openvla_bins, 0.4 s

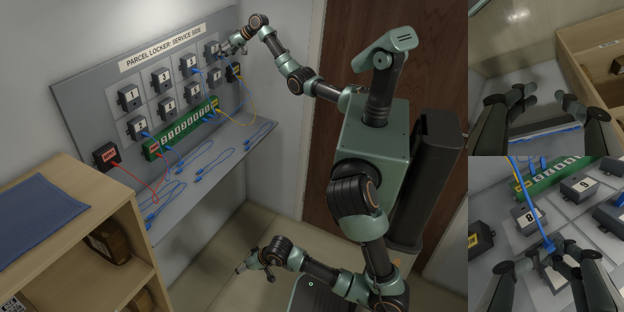R -58 -472 1542, -70 42 58, -62 4 -78, 0, tips 0 -5 142, 12 17 148, -12 -4 140. L 36 396 1179, -43 46 77, -77 26 -59, 26, tips 0 22 145, 12 -22 147, -12 -21 146. Base. Camera 1849, -5 -78 -62

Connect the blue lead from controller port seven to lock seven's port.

122 127 131 128 128 128 0 128 129 129 128 127 128 128 128 128 128 128 128 128 128 128 54 128 128 128 128 128 128 128 128 128 128 128 128
